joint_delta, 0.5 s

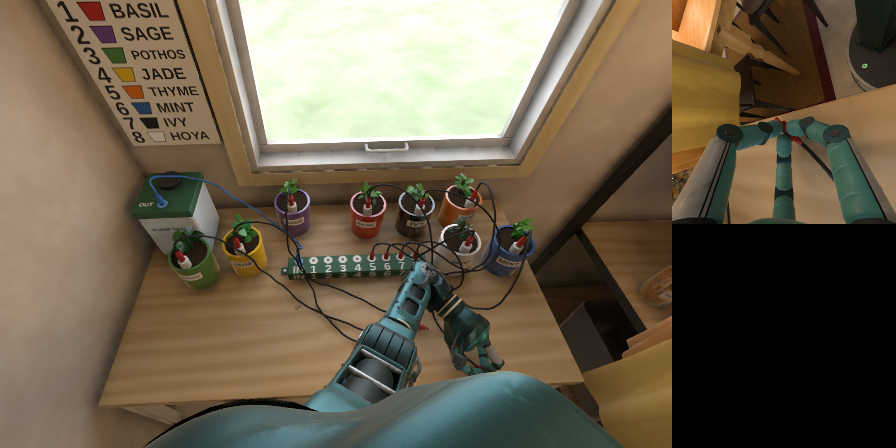R joints 70 32 38 -77 -106 -68, 26 -424 34, -69 -2 -72, 72 1 -69, 7, tips 0 -11 149, 11 6 150, -10 6 150. Torso joints 667. Base. Head -40 52. Camera 88 -49 795, 47 -40 -78, -65 -76 0

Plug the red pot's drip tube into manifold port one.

R500501498500500501515t500507502i467481470m533481469 B500500500 E500500
